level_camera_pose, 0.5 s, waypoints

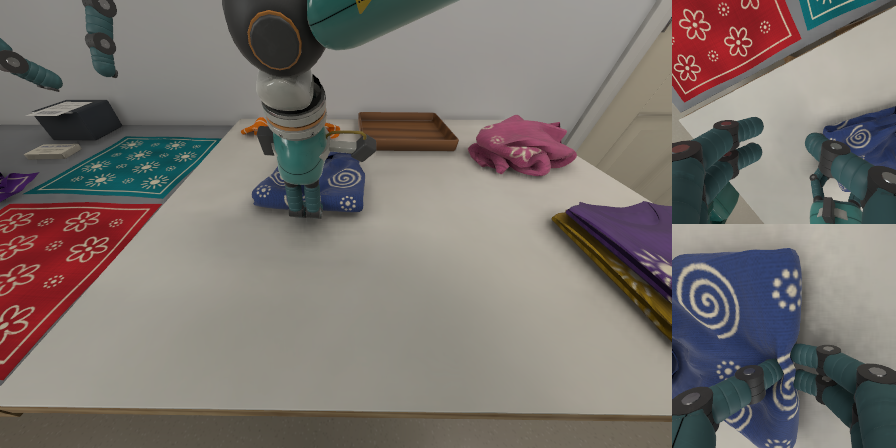R -39 222 307, 0 93 37, -6 37 -93, 4, tips 0 -9 140, 12 12 143, -12 12 143. L -258 41 277, 5 100 0, 50 -3 86, 33, tips 0 26 146, 12 -24 147, -12 -25 147. Base. Head 0 42. Camera 1049, 0 67 74, 100 0 0
R490556327500593537494537407004t500500500i500500500m500500500 L436510319505600500550497586033t500500500i500500500m500500500 B500500500 E500500

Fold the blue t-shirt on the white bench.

R490556326500593537494537407019t500489505i500507503m500507503 Lt500499500i500501500m500501500 E499500
